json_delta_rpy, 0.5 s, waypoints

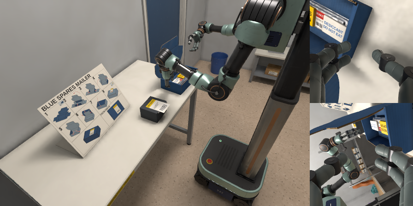R 526 -214 183, -5 96 -28, -26 -29 -92, 41, tips 0 -30 145, 12 29 147, -12 29 147. L 473 169 108, 10 -39 -91, -31 86 -40, 32, tips 0 25 146, 12 -24 147, -12 -24 147. Base. Camera -32 981 750, 47 -60 -64, -82 -57 -6

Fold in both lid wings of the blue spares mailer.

{"right": {"position": {"x": 43.1, "y": 84.8, "z": 65.3}, "rotation": {"roll": 19.8, "pitch": 27.2, "yaw": 3.6}, "thumb": {"thumb_x": 0.0, "thumb_y": -0.3, "thumb_z": 0.1}, "index": {"index_x": 0.0, "index_y": 0.2, "index_z": 0.1}, "middle": {"middle_x": 0.0, "middle_y": 0.2, "middle_z": 0.5}}, "left": {"position": {"x": 17.1, "y": -23.2, "z": -9.0}, "rotation": {"roll": -0.8, "pitch": -4.2, "yaw": -19.0}, "thumb": {"thumb_x": 0.0, "thumb_y": 0.3, "thumb_z": 0.1}, "index": {"index_x": 0.0, "index_y": 0.1, "index_z": 0.1}, "middle": {"middle_x": 0.0, "middle_y": 0.1, "middle_z": 0.1}}}
